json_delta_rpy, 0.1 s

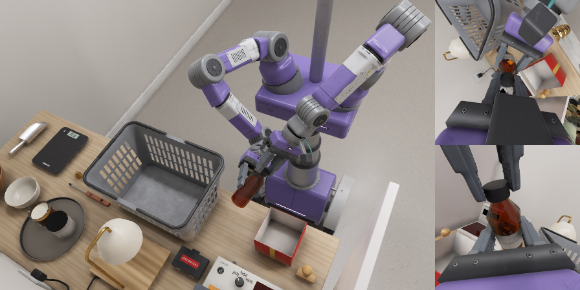R 561 2 1144, 95 28 15, 15 -83 54, 53. L 511 34 1206, 55 -38 -74, -37 68 -63, 30. Camera 1011 287 2113, -46 -38 -80, -49 86 -13

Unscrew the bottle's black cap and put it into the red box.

{"right": {"grip": 0.45}, "left": {"position": {"x": -0.1, "y": -0.4, "z": 0.3}, "rotation": {"roll": -6.1, "pitch": 4.8, "yaw": 8.7}, "grip": 0.00}}
